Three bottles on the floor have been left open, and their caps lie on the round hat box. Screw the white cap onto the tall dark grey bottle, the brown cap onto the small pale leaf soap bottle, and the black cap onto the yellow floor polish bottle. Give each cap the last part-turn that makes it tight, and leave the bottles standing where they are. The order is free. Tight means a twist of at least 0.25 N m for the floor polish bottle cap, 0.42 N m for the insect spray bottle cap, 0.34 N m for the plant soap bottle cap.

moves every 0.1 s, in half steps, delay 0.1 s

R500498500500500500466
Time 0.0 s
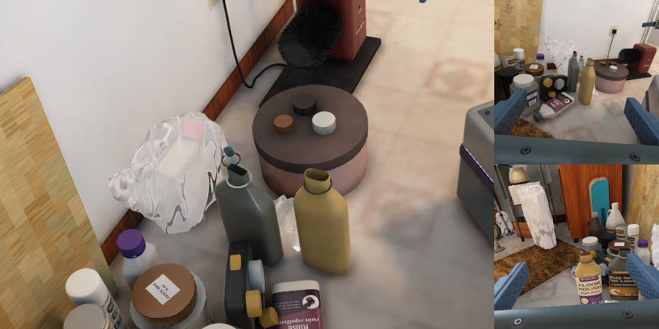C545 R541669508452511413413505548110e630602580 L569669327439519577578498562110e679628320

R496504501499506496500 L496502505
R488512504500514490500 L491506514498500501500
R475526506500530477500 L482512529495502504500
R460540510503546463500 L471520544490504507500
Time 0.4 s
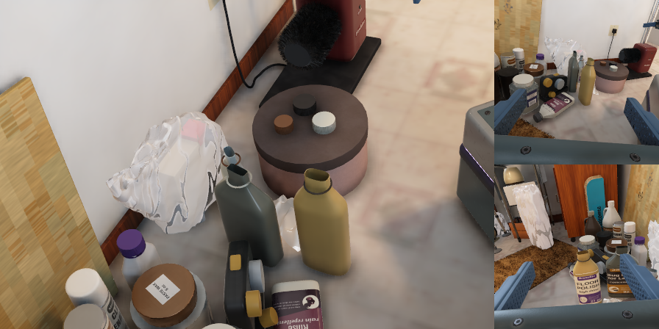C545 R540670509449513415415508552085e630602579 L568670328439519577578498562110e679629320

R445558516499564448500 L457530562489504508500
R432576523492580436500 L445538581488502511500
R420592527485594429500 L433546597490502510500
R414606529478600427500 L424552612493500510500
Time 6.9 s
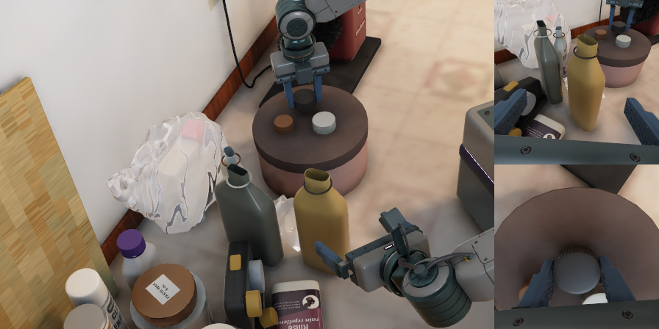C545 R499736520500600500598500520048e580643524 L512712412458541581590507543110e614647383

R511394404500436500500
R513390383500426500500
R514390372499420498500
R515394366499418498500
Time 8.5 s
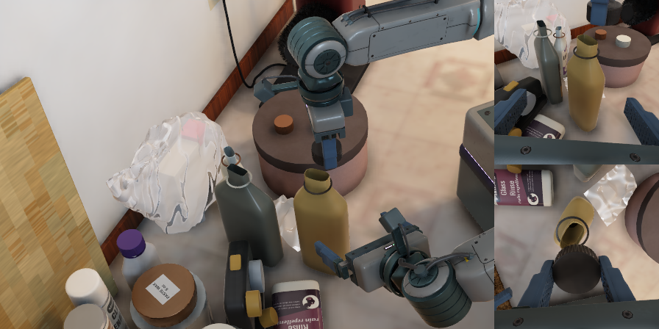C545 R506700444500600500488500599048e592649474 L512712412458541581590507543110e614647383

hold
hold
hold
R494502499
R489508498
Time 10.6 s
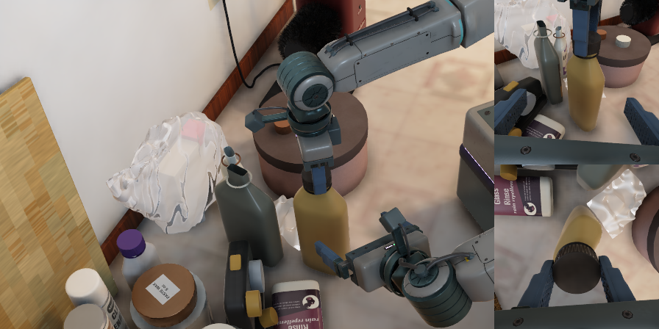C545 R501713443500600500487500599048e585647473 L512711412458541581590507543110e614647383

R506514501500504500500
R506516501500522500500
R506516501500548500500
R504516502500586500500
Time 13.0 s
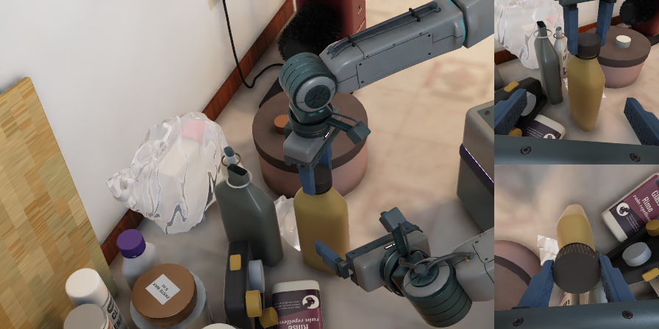C545 R501714443499600500440500420048e586647473 L512711412458541581590507543110e614647383

hold
hold
R506516501499504498500
hold
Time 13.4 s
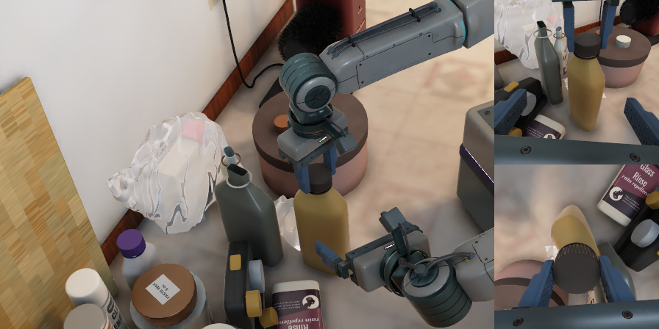C545 R501714443499600500421500438048e586647473 L512711412458541581590507543110e614647383

hold
hold
R506510501
R506502501
R504484499500502500500
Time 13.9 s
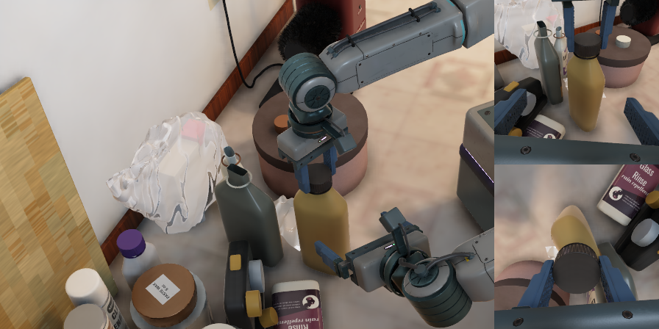C545 R501714443500600500421500439048e586647473 L512711412458541581590507543110e614647383

R504466499500506500500 L502500499
R502442499500516500500 L504502499500498497500
R496420498500524500500 L507504500501496494500
R498420497500534500500 L508512507501494492500
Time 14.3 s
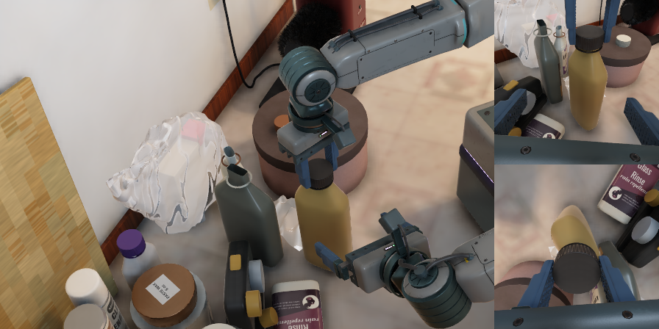C545 R502709443500600500418500443048e587648473 L512712412458541581590506543110e614647383

R501422494500540500500 L505520516503494490500
R503436488499544498500 L496526531502494493500
R504450479496546498500 L485530541502496493500
R511468467495546496500 L478530551
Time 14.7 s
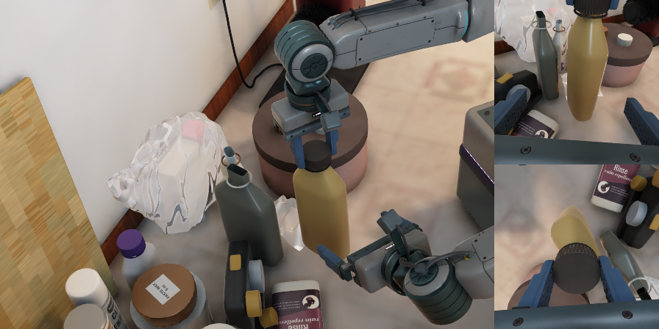C545 R502698442501600500407500463048e587647472 L513716415457542580589501547110e614647384

R512480456492544496500 L473530555
R516486448491538494500 L473526555
R516488448491530494500 L474522549
R514488452491520494500 L480516537
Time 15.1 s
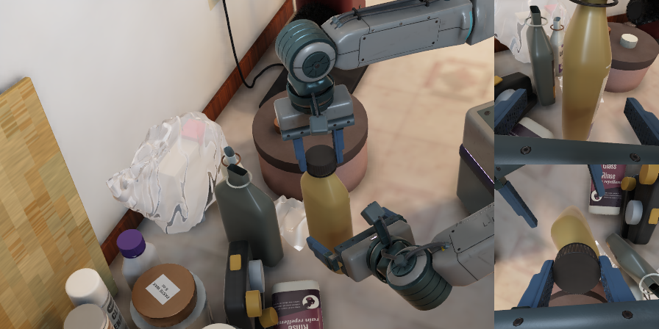C545 R504696435503600495401502487048e587647468 L508721424458542580588500547110e604643386

R513488463494512495500 L488510524
R508490477 L494504515
R503490488497502500500 L498500507
hold
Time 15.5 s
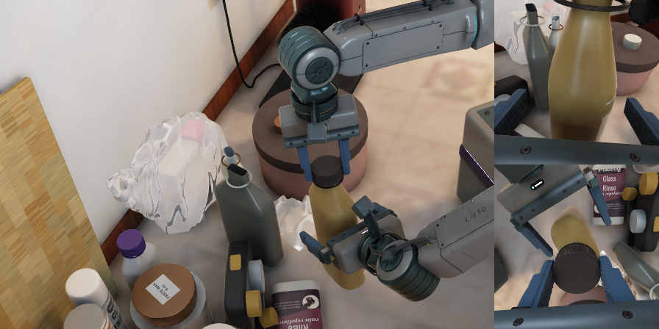C545 R506695429505600492400504494048e588646464 L506723428458543580588500547110e596638386

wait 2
R503492500 L502496499500500500460
L502496499500500500460
L502496499500500500460
hold
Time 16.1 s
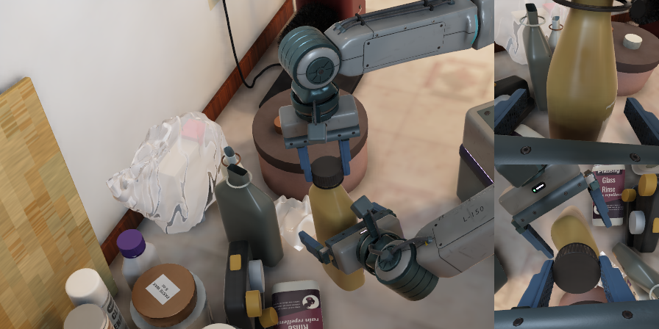C545 R506695429504600491400504494048e588646464 L506723428458543580588500547110e595638385

L503498500501500502460
L503496500501500502460
L502496499498500501460
L500496500498500501490
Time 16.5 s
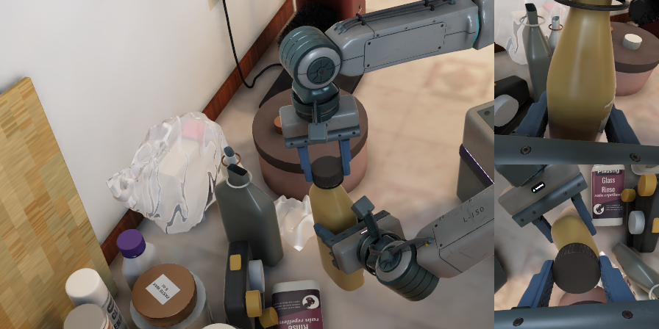C545 R506695429504600491400503494048e588646464 L506723428458542580588500547052e595638385

R500492500499506498500 L500496500500500500490
R500492500502532496500 L501496502500500500490
R502492499502560493500
R502492499504578492500
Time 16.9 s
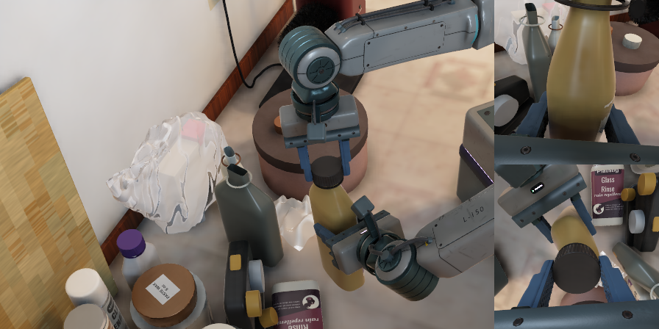C545 R505695429504600491400504499048e588646464 L506723428458543580588500547052e595638385

R502492499504580492500 L500496500
R500492500502570493500
R500492500501556494500
R500492500500536497500 L500496500500496503500
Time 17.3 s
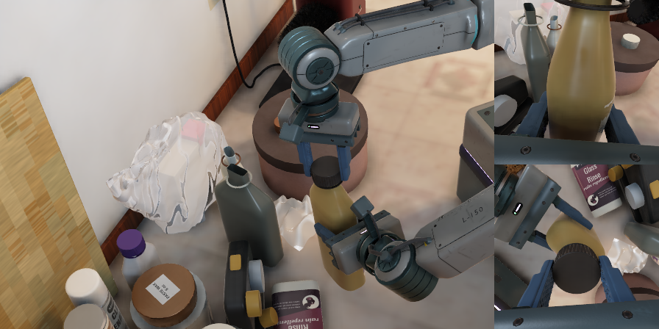C545 R506695429505600491409508540048e588646464 L506723428459543581589499546052e595637385

R500492500500520497500 L500496500
R499492498
R499494498500510500500
hold
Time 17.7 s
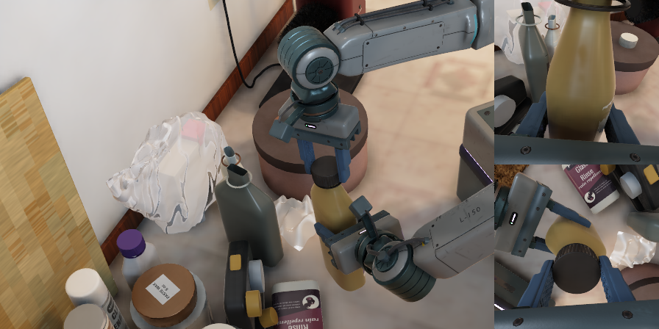C545 R506695429505599491415509551048e588646464 L506723428460543581590499544052e594637385

hold
L497498500500494503528
hold
hold
R500492500
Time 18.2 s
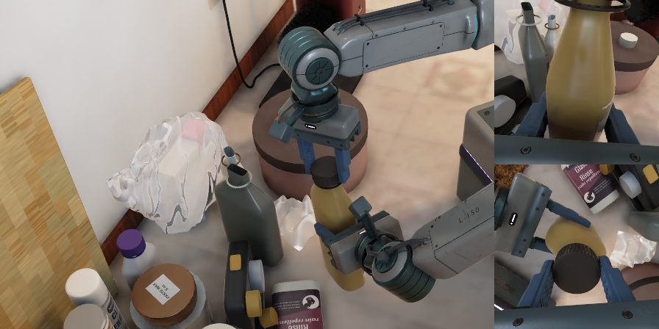C545 R506695429505600491415509552048e588646464 L506723428461543581590499544052e593636384

L500496500
L503498500500494503500
R499492506500498500500 L504494495500496503530
R497492512501496502500 L506490485
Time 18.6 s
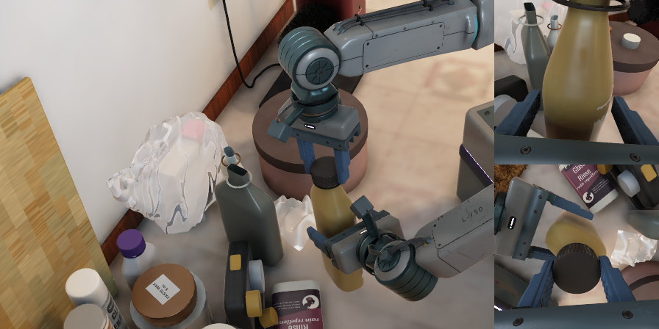C545 R505695429505600491417509555048e588646464 L506723428458543580589499546080e595638385

R493494528504492502500 L516480468
R490494540506484505500 L526470451
R489496548508474507500 L536462438
R487496552508464507500 L540458430
